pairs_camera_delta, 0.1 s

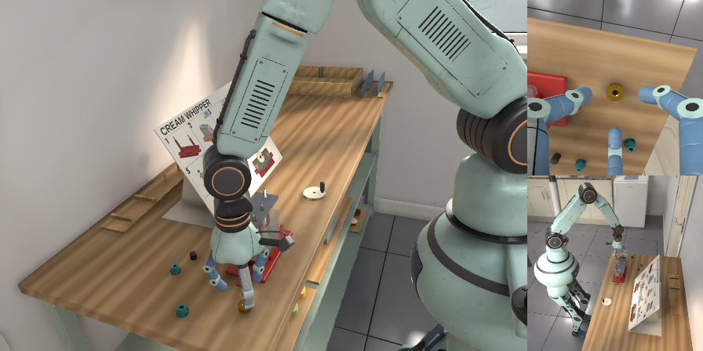R -40 210 739, 7 87 49, -69 40 -61, 60, tips 0 -38 147, 33 19 146, -33 19 146. Base. Camera 1421, -7 -87 -49

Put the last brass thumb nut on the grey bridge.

position x=+1 y=+10 z=+6 grip=-9 thumb thumb_x=+0 thumb_y=+5 thumb_z=+0 index index_x=-3 index_y=-2 index_z=+0 middle middle_x=+3 middle_y=-2 middle_z=+0 | base forward=+0 left=+0 turn_left=+0.0
